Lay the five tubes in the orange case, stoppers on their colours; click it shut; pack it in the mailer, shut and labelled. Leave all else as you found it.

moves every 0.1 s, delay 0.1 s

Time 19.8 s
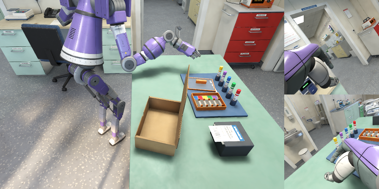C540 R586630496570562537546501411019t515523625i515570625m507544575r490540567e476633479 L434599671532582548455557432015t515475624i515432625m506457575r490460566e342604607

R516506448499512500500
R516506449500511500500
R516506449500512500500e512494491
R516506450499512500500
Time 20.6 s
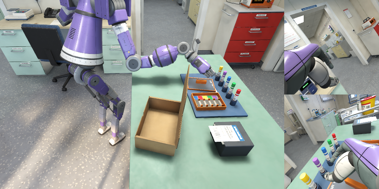C540 R600635450578562510513501401019t515523625i515570625m507544575r490540567e487628472 L434599671532582548455557432015t515475624i515432626m506457575r490460566e342604607

R520511472499507500500e521489499
R523515487
R525517498t500504500i499498500
R519514501t500506500i499496500
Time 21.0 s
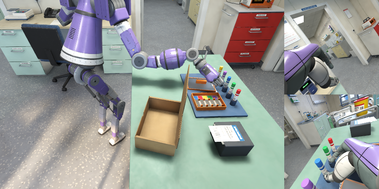C540 R609640437578562502503500400019t515523625i515570625m507544575r490540567e496623471 L434599671532582548455557432015t515475624i515432626m506457575r490460566e342604607

R512508501t500506500i500495500
R505503501t500506500i500495500
Rt500505500i500495500
Rt500503500i500495500
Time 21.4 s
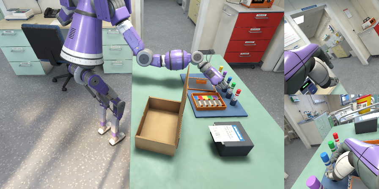C540 R614644437579562502503500400010t515529625i515566625m507544575r490540567e502620473 L434599671532582548455557432015t515475624i515432626m506457575r490460566e342604607

Rt500500499i501495500
Ri501495500
Rt500503499i500499499r500500499
R500498500t501509498i501494498m500500499r500500498
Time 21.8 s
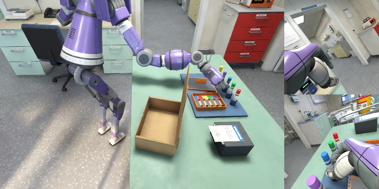C540 R614644437579562502503500400007t515531625i516561626m507544575r490540567e502621473 L434599671532582548455557432015t515475624i515432626m506457575r490460566e342604607

R500484500t501515496i501490496m500500497r500500497
R498470500499499501500t501516496i502487496r500500497
R487467499495493507500t501514496i502487495m500500497r500500497
R474474497490485515500t501511497i502488496m500500497r500500497
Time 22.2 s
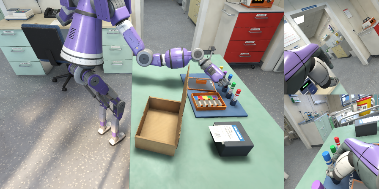C540 R614639437578562502503500400003t515534624i516560625m507544573r490540564e502620472 L434599671532582548455557432015t515475624i515432625m506457575r490460566e342604607

R468484493486477522500t501512496i502487495m500500497r500500497e476488454
R468493489483472527500t502513496i502487495m500500497r500500497e478478448
R471501485480468531500m500500497r500501497
R475506482479466532500i502487496m500500497r500501497
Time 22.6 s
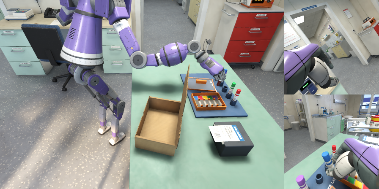C540 R601631434554584508535486407003t515534624i516559625m507544569r490540560e493615455 L433599671532582548455557432015t515475624i515432626m506457575r490460566e342604607

R478508481479467532500
R478509482480469531500m500500497r500501498
R478510483480469531500
R478511484480469530500
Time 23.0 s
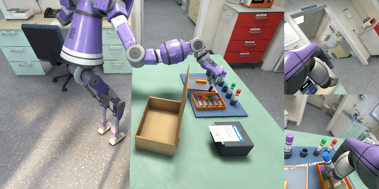C540 R590634427513599497576488436003t515534624i516559625m507544566r490541557e490600439 L433599671532582548455557432015t515475624i515432626m506457575r490460566e342604607

R478511484480469530500m500501498r500501499
R477512484480469531500t502509497i502491497
R476513484480469531500t502510497i502490497
R477512485481471528500t501509497i501491497
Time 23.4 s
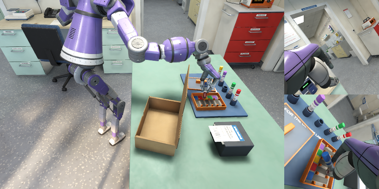C540 R579639419476591465596516477003t515534624i516559625m507545563r490543556e493589434 L434599671532582548455557432015t515475624i515432625m506457575r490460566e342604607

R485507491488482518500t501508498i501493498
R495502497496493507500t501505498i500495498r500500501
Rm500499501
Rt501506499m500499502r500499502
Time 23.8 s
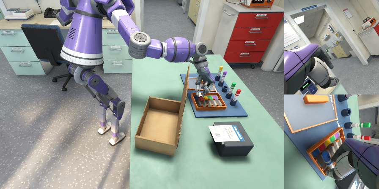C540 R570642413465570437589546502004t515533624i516560625m507545563r490543556e494584432 L433599671532582548455557432015t515475624i515432626m506457575r490460566e342604607

R500502501
R500512501
R501521501e503503503
R501521500e504502503
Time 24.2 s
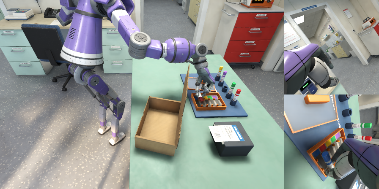C540 R570644413466570437589546502004t515533624i516560625m507544565r490542557e494585433 L433599671532582548455557432015t515475624i515432625m506457575r490460566e342604607

R501516500t501504499i501495499
R500509501t500501500i500498500
R499504500t502501500i500501500
Rt504501500i500503500
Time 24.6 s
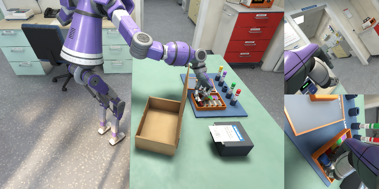C540 R571650414465570437589546502005t512531625i516559625m507544565r490542558e496585434 L433599671532582548455557432015t515475624i515432626m506457575r490460566e342604607

Rt504500500i500503500
Rt504499500i499504500
Rt504498500i499504500
Rt505498500i499505500
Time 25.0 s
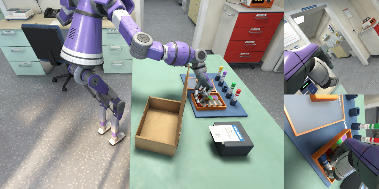C540 R571650414466570437589546502008t511530625i516562625m507544565r490542558e496585434 L433599671532582548455557432015t515475624i515432626m506457575r490460566e342604607

Rt505499499
Rt505499500i499506501
hold
R500501499t505499500i499507501
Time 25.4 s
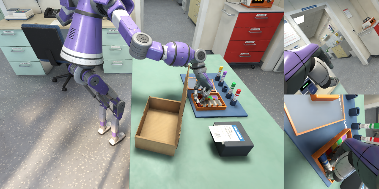C540 R571650414466570437589546503010t514529624i515563624m507544565r490542558e495586434 L433599671532582548455557432015t515475624i515432626m506457575r490460566e342604607

R500499499
hold
Rt504499501i500505501
Rt500501500i500501500m499499509r500498508
Rt500506499i501495499m499499508r500498507
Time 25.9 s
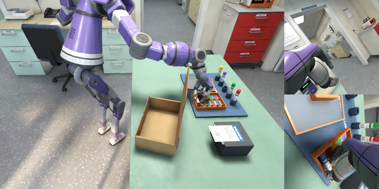C540 R571650413466570437589546503012t516528624i515565625m507544565r490542558e495585434 L433599671532582548455557432015t515475624i515432626m506457575r490460566e342604607

R501499500t500508498i501493498m500500502r500499504
R501486501501501499500t500505499i500496499m500501501r500500501
R503473503502503497500t500498500i500504501m500500502r500500501
R509472509507512489500t499490502i499510502m500500502r500500502
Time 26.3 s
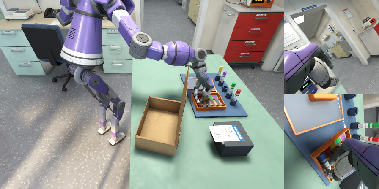C540 R571648414466571438589545502003t516533623i516560624m506544570r490540564e495585433 L434599671532582548455557432015t515475624i515432626m506457575r490460566e342604607

R516476517512520481500t499490501m500500502r500500502
R520482521516525476500m500500502
R520486522517527474500
R519490522518528473500t500499500e494520507
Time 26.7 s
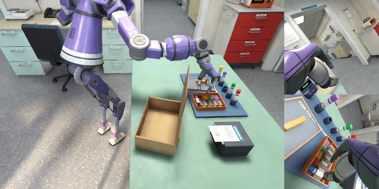C540 R578638421473587459596522483017t515524624i515570626m506543573r490540566e494588434 L434599671532582548455557432015t515475624i515432625m506457575r490460566e342604607

R518493521518528473500
R518497521519529472500
R516501521518528472500
R515503521518529472500
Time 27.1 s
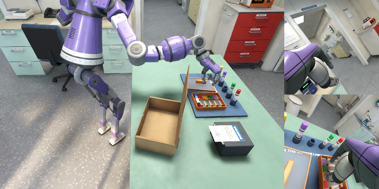C540 R586635430497599488587497451019t515523624i515570626m506543574r490540566e491598438 L433599671532582548455557432015t515475624i515432625m506457575r490460566e342604607

R515503521518528472500
R515503520517527473500
R515504521517527474500e501533539
R515505521517527474500e504530544
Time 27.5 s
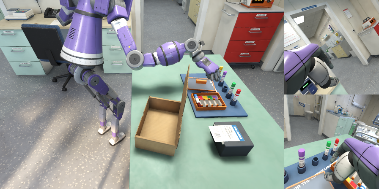C540 R594635440538592507553484417019t515523624i515570626m506543574r490540566e489615451 L433599671532582548455557432015t515475624i515432625m506457575r490460566e342604607

R516506521517526474500e507526549
R518508518513521480500e511516543
R520511512509515486500
R523515507505508492500
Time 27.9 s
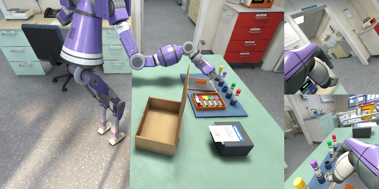C540 R602637449572570506513495401019t515523624i515570626m506543574r490540566e492625470 L433598671532582548455557432015t515475624i515432626m506457575r490460566e342604607

R523516503t500503500i500496500
R517512500t500505500i500494500
R510508500500500500500i500494500
R504503499t500504500i500494500
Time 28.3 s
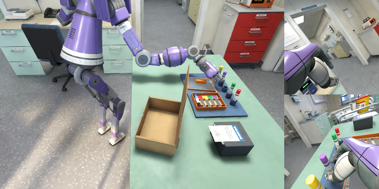C540 R613643451579562502503500400015t515525624i515567626m506543574r490540566e500624477 L434599671532582548455557432015t515475624i515432626m506457575r490460566e342604607

Rt500504500i500494500
Ri500494500
Rt500504500i501494500
R500498500t500504500
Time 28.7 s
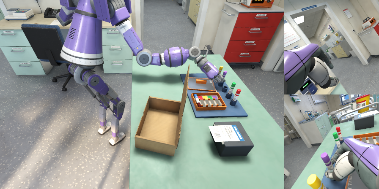C540 R614644451579562502502500400007t515530624i515561626m506543574r490540566e501623477 L433599671532582548455557432015t515475624i515432625m506457575r490460566e342604607

R500485500t500503499i501495498m500500499
R498472500499500500500t501508497i502490496m500500497r500500498
R487469500493497503500t501513495i502485494r500500497
R476474498486492508500t502514496i502487495m500500497
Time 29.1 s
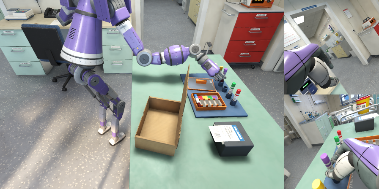C540 R614638451579562502502500400005t515530624i516557625m506543573r490540566e501623477 L434599671532582548455557432015t515475624i515432626m506457575r490460566e342604607

R472485492479487512500t502514496m500500497r500500497e476499466
R475495484473484514500m500500497r500500497e475493458
R483503474467481517500m500500497e478485453
R491509467464480519500m500500497r500500497e484477453
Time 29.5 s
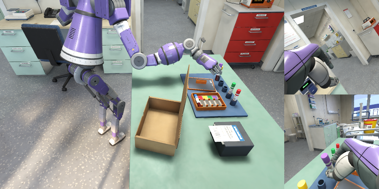C540 R603631447568573494521473406004t515531624i516557625m506544570r490540562e492622464 L433599671532582548455557432015t515475624i515432625m506457575r490460566e342604607

R495512465463479520500e488472456
R496513465465480519500m500500497r500501497e490470462
R496513465465480519500e492468466
R495513465465480519500m500500497r500501498e495467471
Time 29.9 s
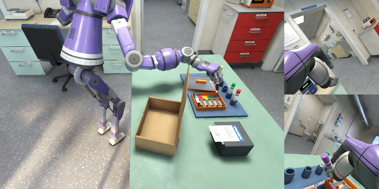C540 R599636432550581469559442443004t515531624i516557625m507544566r490540559e486611445 L434599671532582548455557432015t515475624i515432626m506457575r490460566e342605607

R495515465464479519500e497467475
R495514468468481517500e500472481
R496509480480488511500m500501499r500501499
R499502494493496504500
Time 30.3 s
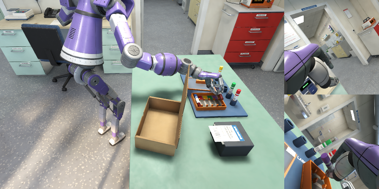C540 R596642416541571442585447496004t515531624i516557625m507544564r490541557e484597435 L434599671532582548455557432015t515475624i515432626m506457575r490460566e342605607

hold
R500500500
R500502500
R501511499
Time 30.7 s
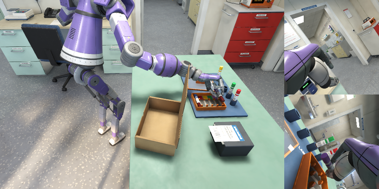C540 R596642414541568439587450502004t515531624i516557625m507545563r490542556e484596434 L434599671532582548455557432015t515475624i515432626m506457575r490460566e342605607

R502520500
R502520500
R500516500t502510497i501490497r500501500
R499509500t501504499i501497499r500501500
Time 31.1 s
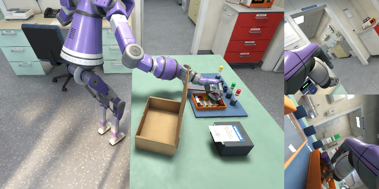C540 R597649414540568439587450502004t515531624i516557625m507545563r490542556e486600437 L434599671532582548455557432015t515475624i515432626m506457575r490460566e342605607

Rt500499500i500501500r500499500
Rt500498500r500499500
Rt500497500i500502500
Rt501496500i500503500
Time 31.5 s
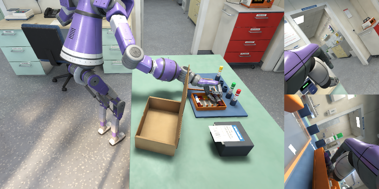C540 R596650414541568439587450502005t514532623i516558625m507545563r490542556e486602438 L433599671532582548455557432015t515475624i515432625m506457575r490460566e342605607

R500502500t501494500i500504500
Ri500505500
Rt501493501i499506501
Rt501492501i499507501
